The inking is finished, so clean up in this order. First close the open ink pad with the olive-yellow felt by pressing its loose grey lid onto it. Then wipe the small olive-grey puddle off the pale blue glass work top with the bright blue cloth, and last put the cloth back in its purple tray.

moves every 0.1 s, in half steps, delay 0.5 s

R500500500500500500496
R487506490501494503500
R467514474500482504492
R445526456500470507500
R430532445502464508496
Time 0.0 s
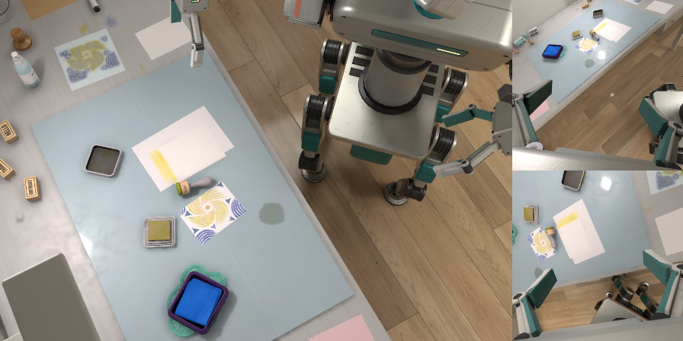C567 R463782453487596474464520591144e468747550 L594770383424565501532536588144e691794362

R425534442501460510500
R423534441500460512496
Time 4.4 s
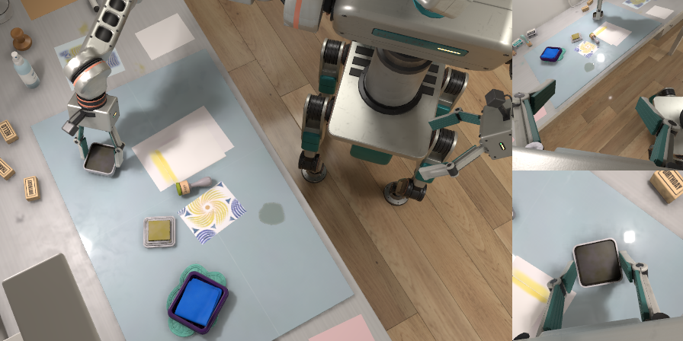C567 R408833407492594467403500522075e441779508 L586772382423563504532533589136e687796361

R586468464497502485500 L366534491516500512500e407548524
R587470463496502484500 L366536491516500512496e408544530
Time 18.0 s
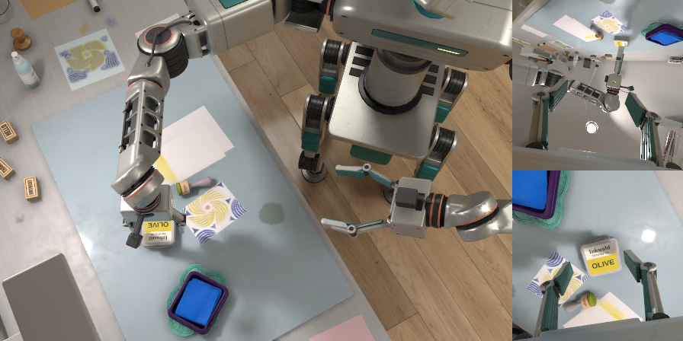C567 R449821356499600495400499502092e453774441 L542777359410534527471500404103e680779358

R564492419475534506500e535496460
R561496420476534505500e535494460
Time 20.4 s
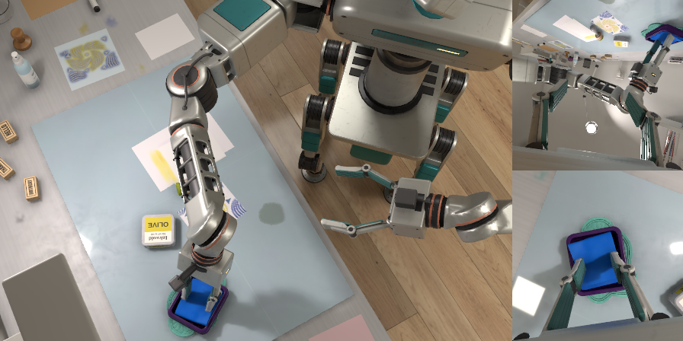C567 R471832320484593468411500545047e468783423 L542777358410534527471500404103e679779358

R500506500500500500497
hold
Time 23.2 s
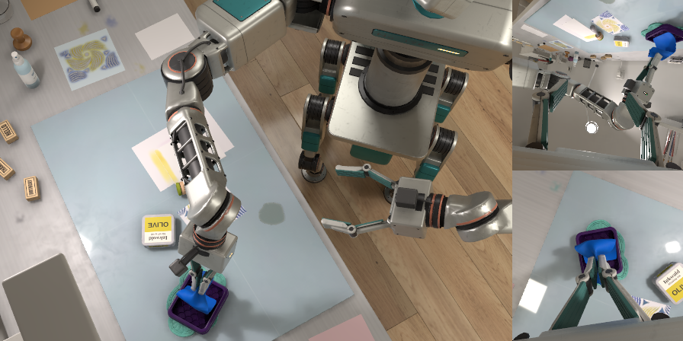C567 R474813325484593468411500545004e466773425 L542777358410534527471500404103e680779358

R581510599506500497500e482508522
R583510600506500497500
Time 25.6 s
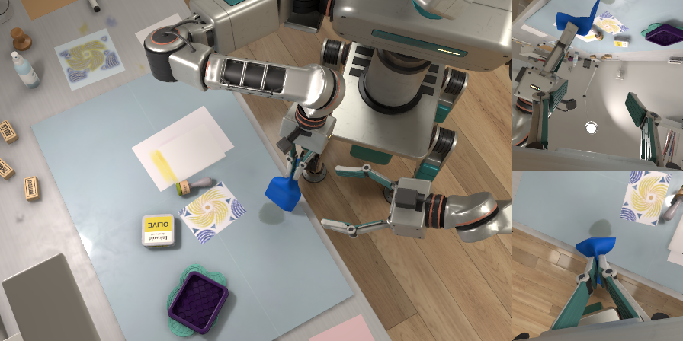C567 R524810386488596475411500545004e458767435 L542777358410534527471500404103e680779358

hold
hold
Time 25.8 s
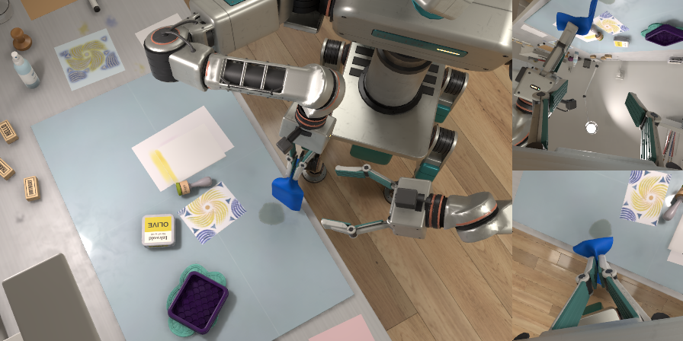C567 R524810386488596475411500545004e458767435 L542777358410534527471500404103e680779358

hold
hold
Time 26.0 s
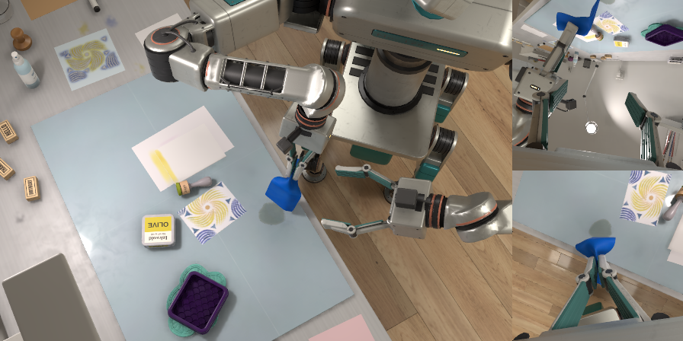C567 R524810386488596475411500545004e458767435 L542777358410534527471500404103e680779358

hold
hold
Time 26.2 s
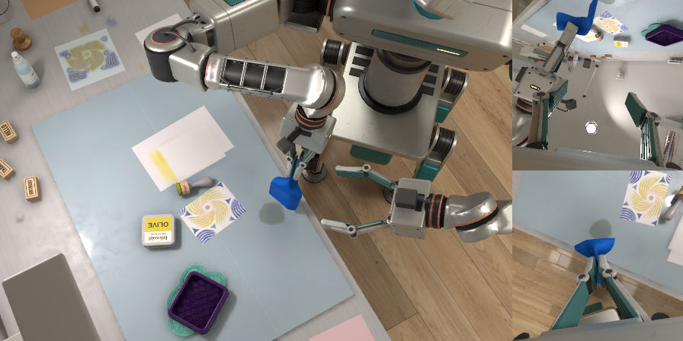C567 R524810386488596475411500545004e458767435 L542777358410534527471500404103e680779358

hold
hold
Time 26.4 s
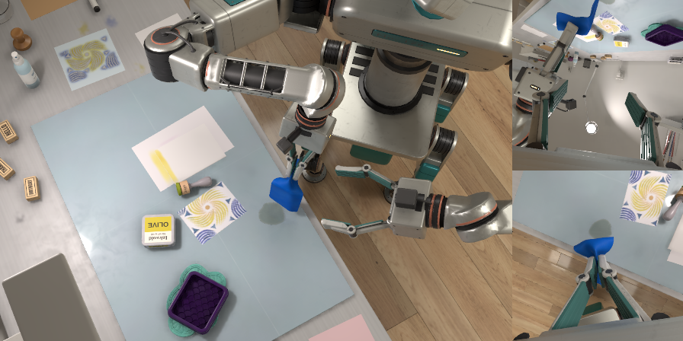C567 R524810386488596475411500545004e458767435 L542777358410534527471500404103e680779358

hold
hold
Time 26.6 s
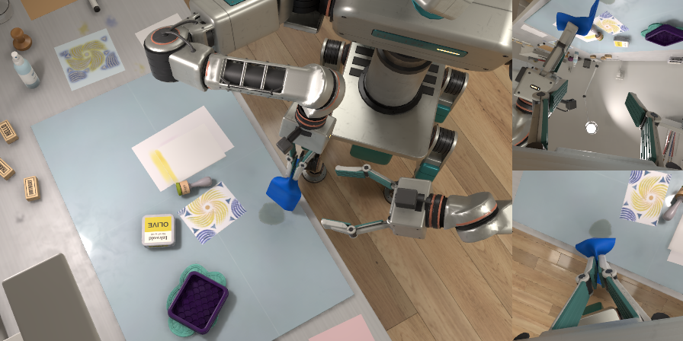C567 R524810386488596475411500545004e458767435 L542777358410534527471500404103e680779358

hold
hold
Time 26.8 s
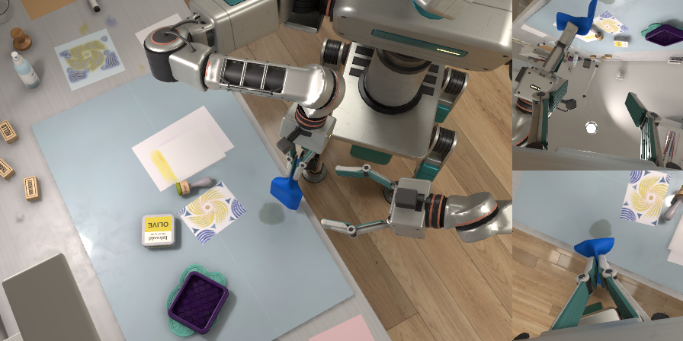C567 R524810386488596475411500545004e458767435 L542777358410534527471500404103e680779358

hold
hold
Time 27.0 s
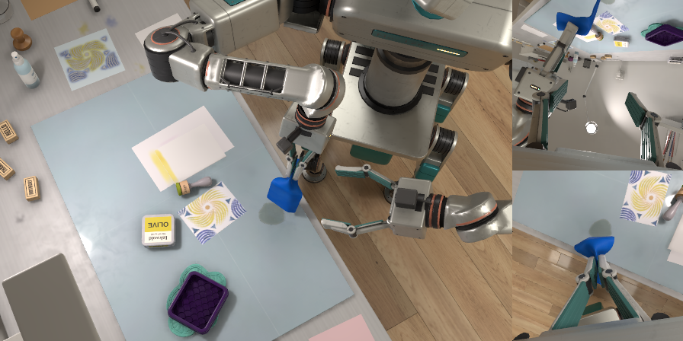C567 R524810386488596475411500545004e458767435 L542777358410534527471500404103e680779358

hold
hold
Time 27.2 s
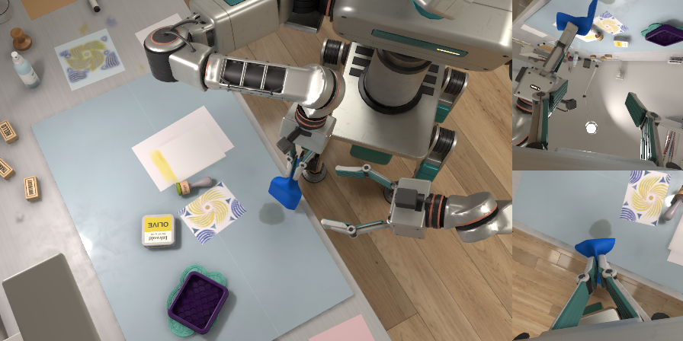C567 R524810386488596475411500545004e458767435 L542777358410534527471500404103e680779358

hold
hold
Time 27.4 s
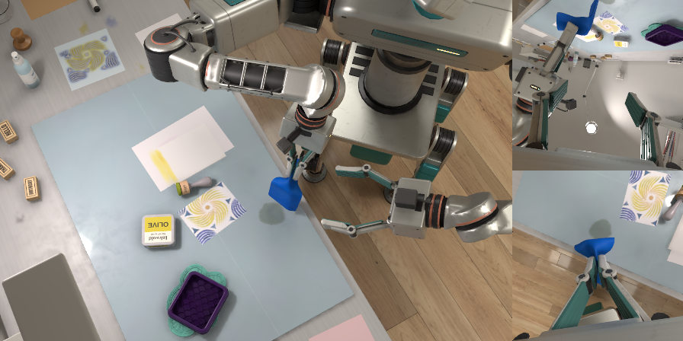C567 R524810386488596475411500545004e458767435 L542777358410534527471500404103e680779358

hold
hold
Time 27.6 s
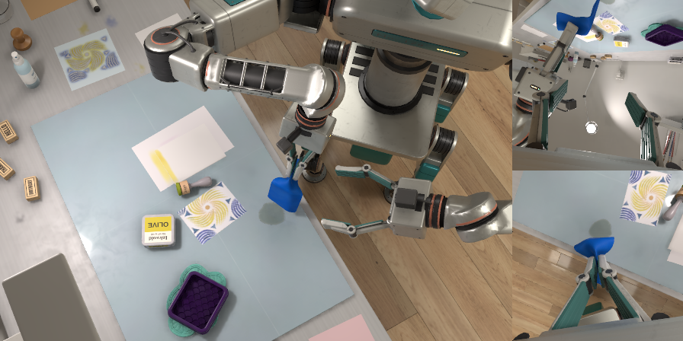C567 R524810386488596475411500545004e458767435 L542777358410534527471500404103e680779358

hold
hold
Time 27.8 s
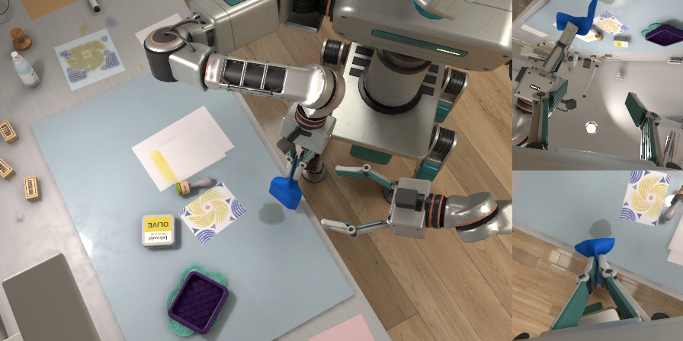C567 R524810386488596475411500545004e458767435 L542777358410534527471500404103e680779358

R497524494
R495552485
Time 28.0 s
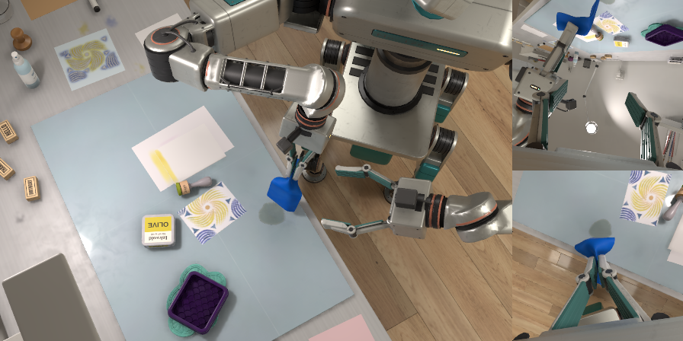C567 R524810386488596475411500545004e458767435 L542777358410534527471500404103e680779358

R488580477
R486590469
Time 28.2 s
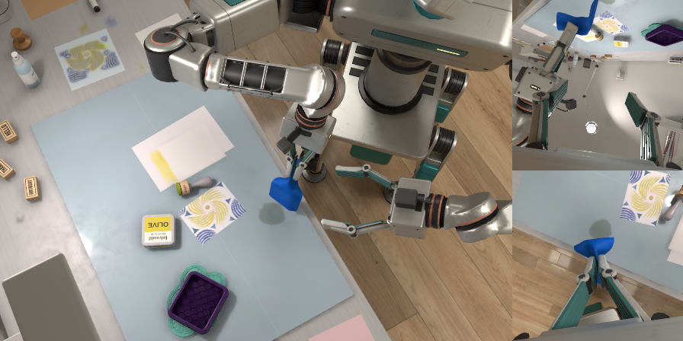C567 R524810386488596475411500545004e458767435 L542777358410534527471500404103e680779358

R482586459
R480578451
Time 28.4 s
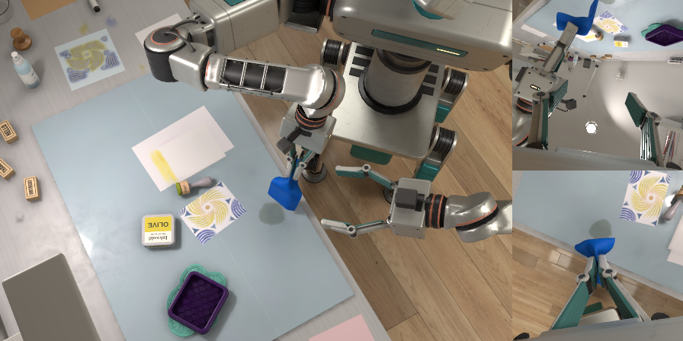C567 R524810386488596475411500545004e458767435 L542777358410534527471500404103e680779358

R477568445
R475558444
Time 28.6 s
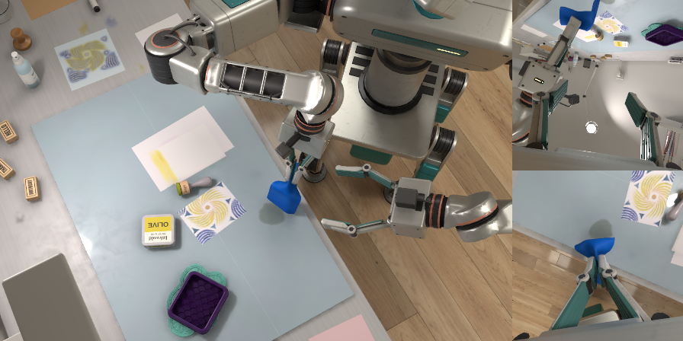C567 R524815385487596476411500545004e457769435 L542777358410534527471500404103e680779358

R470542445
R461526452
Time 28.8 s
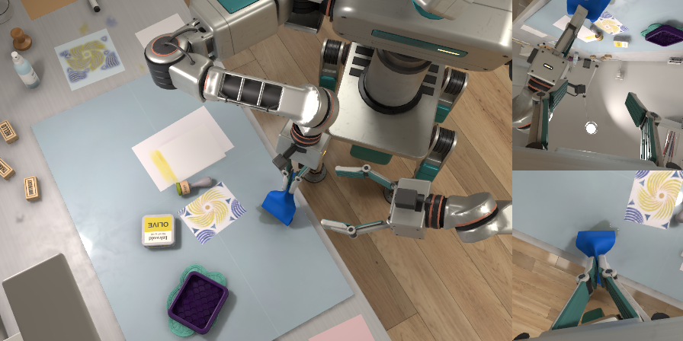C567 R522823382488596476411500545004e457774435 L542777358410534527471500404103e680779358

R453512473
R452504500
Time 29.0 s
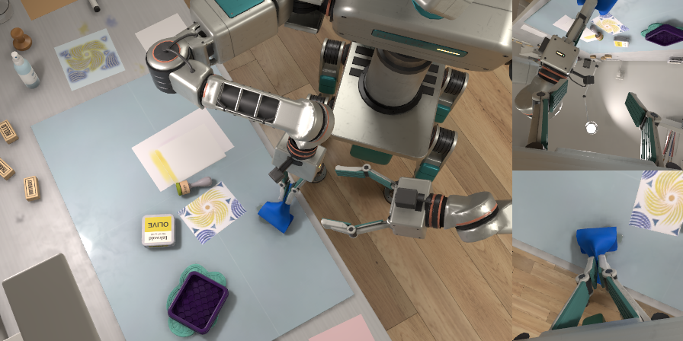C567 R520830377488596476411500545004e457779435 L542777358410534527471500404103e680779358

R465504528
R486504548
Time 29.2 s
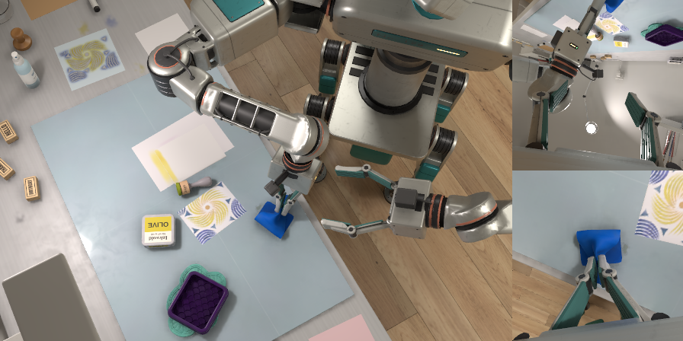C567 R517836371487596476411500545004e457783435 L542777358410534527471500404103e680779358

R516504551
R538502543
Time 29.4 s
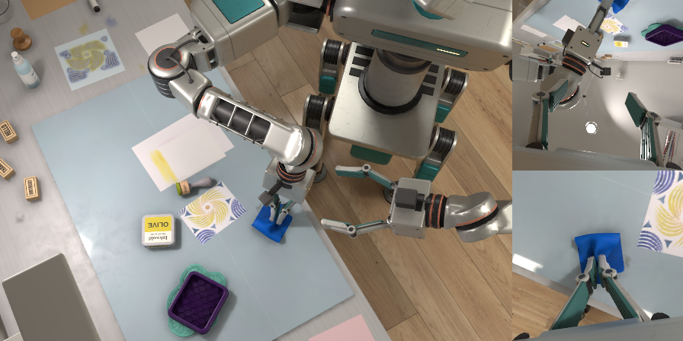C567 R514837368488596476411500545004e457784436 L542777358410534527471500404103e679779358

R546504513
R541502482
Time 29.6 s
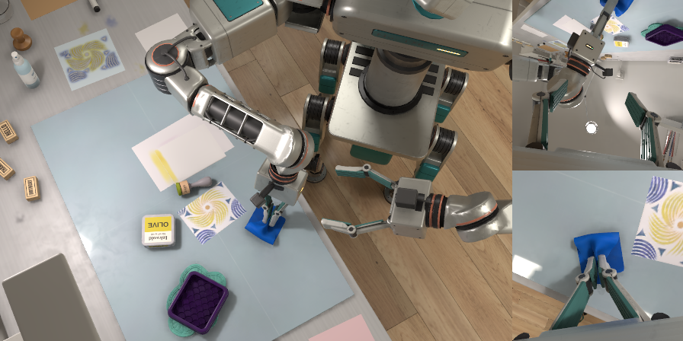C567 R510837368488596475411500545004e455784438 L542777358410534527471500404103e680779358

R522498455
R501490443
